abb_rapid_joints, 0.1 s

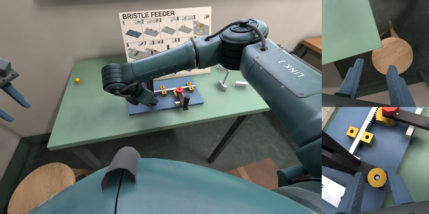R joints 91 7 -106 92 -113 102 140, 481 -59 864, 36 -47 -81, -81 -59 -1, 35. L joints 122 65 -114 114 -75 90 -75, 401 301 981, 0 0 -100, -86 51 0, 36. Torso joints 335. Base. Head -12 50. Camera 105 -16 1259, 63 -13 -77, -21 -98 0
T_ROB_R: MoveAbsJ [91.3,6.8,-105.8,91.9,-113.2,101.6,139.8], vmax, fine, tool0;
T_ROB_R: g_MoveTo 35.2;
T_ROB_L: MoveAbsJ [122.4,65.2,-113.6,113.8,-75.5,90.3,-74.7], vmax, fine, tool0;
T_ROB_L: g_MoveTo 35.9;
Set_torso [335.4];
Set_base [0.0,0.0,0.0];
Set_head [-12.1,49.9];

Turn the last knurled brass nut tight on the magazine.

T_ROB_R: MoveAbsJ [94.8,12.5,-109.1,103.0,-119.2,92.3,128.0], vmax, fine, tool0;
T_ROB_L: MoveAbsJ [122.6,65.2,-113.5,113.7,-75.3,90.5,-74.8], vmax, fine, tool0;
Set_torso [333.5];
